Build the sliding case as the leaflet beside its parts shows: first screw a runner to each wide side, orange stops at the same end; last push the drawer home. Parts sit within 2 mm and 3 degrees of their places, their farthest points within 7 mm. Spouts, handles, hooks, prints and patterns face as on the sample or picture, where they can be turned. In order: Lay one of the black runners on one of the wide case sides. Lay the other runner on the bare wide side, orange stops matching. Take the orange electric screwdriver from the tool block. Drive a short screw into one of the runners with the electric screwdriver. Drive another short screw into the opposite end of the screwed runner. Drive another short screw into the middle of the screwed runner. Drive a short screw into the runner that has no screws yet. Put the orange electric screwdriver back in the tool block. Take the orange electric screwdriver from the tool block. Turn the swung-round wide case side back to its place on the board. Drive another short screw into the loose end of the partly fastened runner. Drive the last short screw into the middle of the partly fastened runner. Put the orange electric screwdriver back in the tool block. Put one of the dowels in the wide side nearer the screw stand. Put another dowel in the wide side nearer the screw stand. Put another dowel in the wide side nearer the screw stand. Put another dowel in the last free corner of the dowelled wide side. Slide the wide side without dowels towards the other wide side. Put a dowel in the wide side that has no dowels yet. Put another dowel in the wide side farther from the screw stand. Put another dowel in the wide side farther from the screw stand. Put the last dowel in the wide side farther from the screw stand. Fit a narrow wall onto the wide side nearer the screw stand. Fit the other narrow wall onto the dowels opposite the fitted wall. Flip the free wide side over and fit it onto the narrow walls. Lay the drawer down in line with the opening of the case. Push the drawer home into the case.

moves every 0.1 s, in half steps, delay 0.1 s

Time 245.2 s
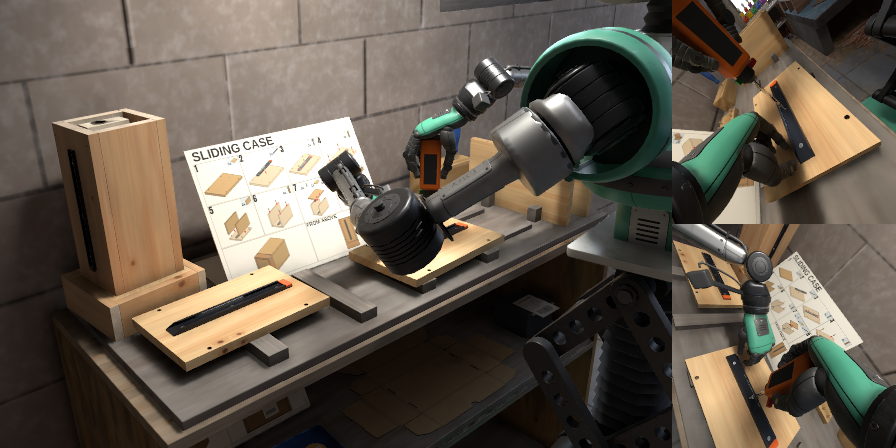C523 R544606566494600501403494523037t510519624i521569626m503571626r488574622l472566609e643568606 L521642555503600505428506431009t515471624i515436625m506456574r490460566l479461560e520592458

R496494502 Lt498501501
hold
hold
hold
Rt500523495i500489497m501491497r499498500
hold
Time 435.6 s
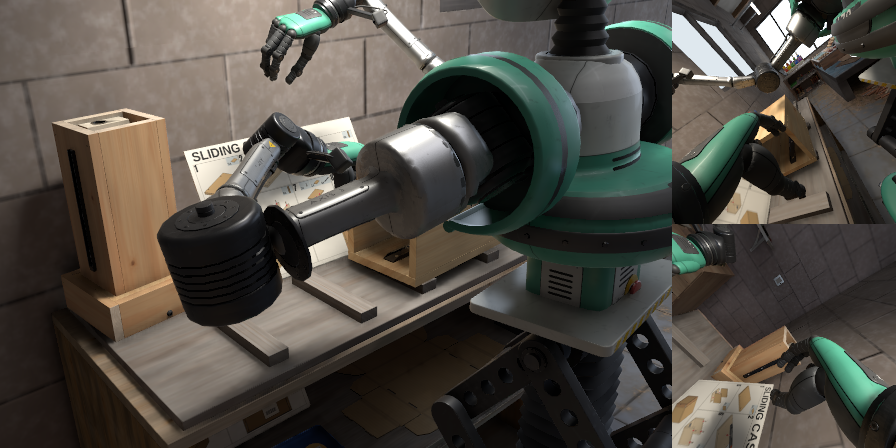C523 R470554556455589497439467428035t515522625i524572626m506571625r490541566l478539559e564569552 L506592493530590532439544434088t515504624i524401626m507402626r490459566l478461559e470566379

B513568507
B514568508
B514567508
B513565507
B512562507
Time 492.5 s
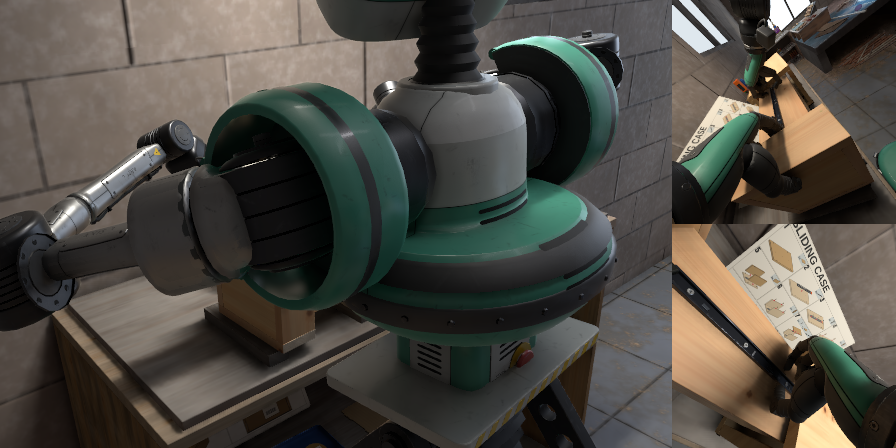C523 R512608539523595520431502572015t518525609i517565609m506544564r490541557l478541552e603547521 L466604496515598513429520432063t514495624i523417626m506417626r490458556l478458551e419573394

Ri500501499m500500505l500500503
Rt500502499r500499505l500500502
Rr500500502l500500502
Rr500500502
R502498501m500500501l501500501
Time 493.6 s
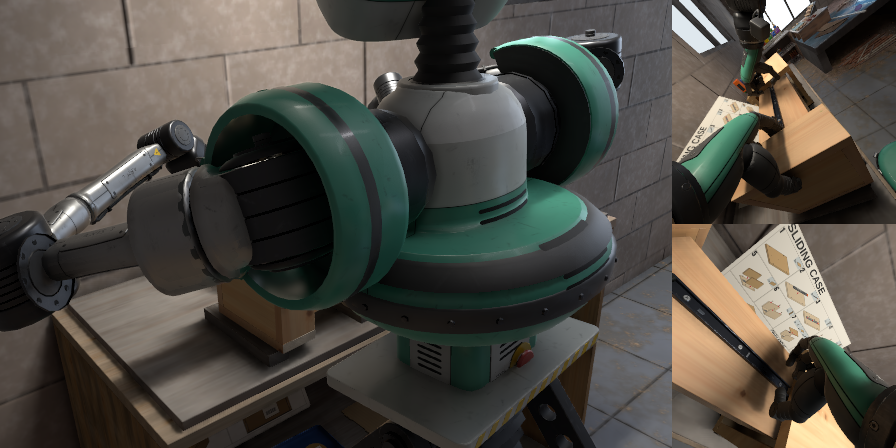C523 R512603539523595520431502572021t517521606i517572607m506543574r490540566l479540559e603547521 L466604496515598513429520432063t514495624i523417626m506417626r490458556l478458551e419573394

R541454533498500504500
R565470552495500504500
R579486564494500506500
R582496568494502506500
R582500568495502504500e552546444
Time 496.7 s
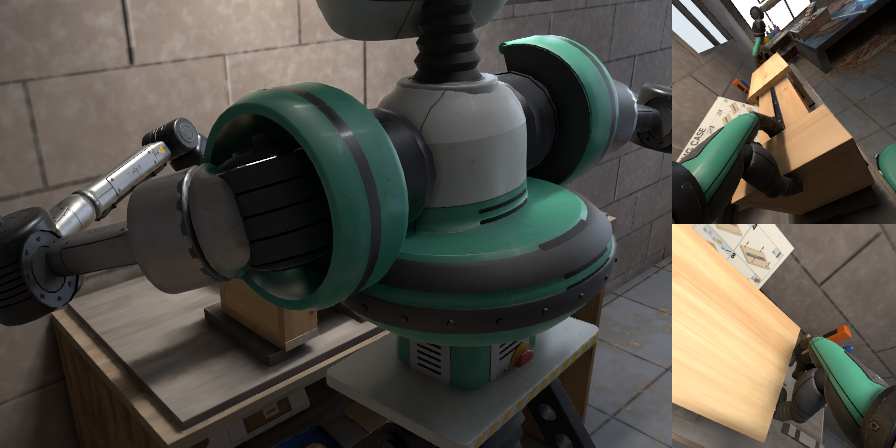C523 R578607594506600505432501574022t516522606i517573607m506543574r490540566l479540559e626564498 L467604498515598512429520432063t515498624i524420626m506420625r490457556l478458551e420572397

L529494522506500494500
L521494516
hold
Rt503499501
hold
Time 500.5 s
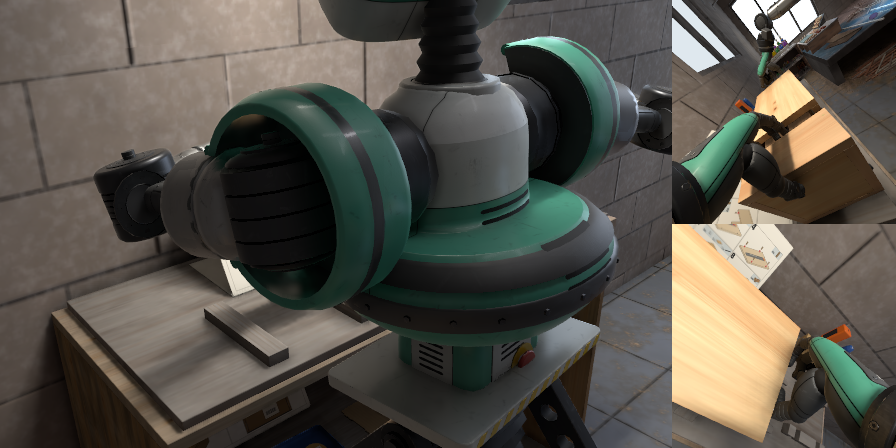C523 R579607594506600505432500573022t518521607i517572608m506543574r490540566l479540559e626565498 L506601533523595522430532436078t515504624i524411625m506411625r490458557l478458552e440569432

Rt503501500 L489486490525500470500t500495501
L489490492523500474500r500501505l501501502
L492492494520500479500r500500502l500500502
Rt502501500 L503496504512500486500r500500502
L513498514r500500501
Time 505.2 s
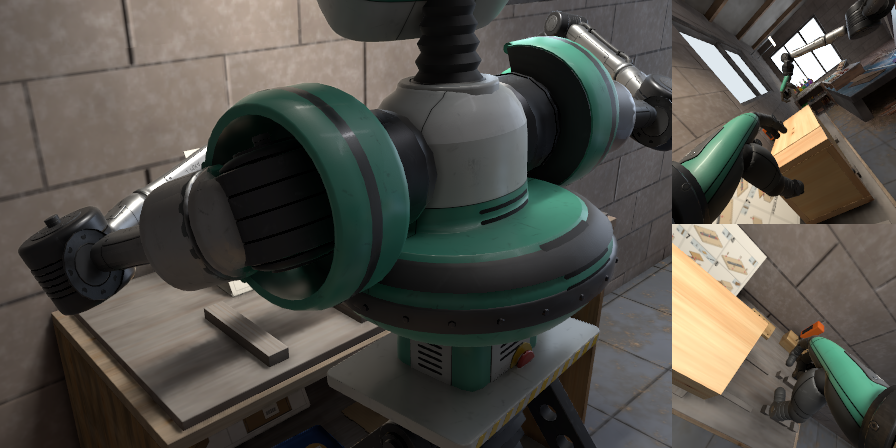C523 R593587597505600504433500574022t517521607i517573608m506543574r490540566l479540559e625563501 L499587518544579542442561446078t515500624i524407625m506407625r490460566l479460560e427578411

hold
hold
hold
hold
hold
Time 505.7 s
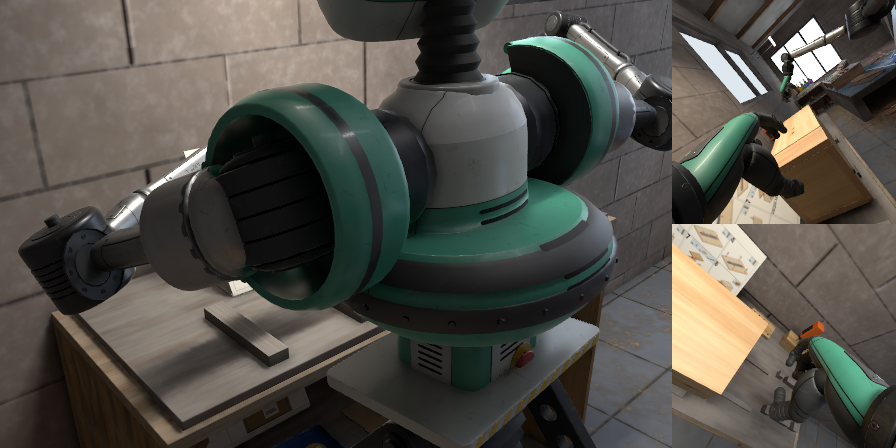C523 R593587597505600504433500574022t517521607i517573608m506543574r490540566l479540559e625563501 L499587518544579542442561446078t515500624i524407625m506407625r490460566l479460560e427578411

done
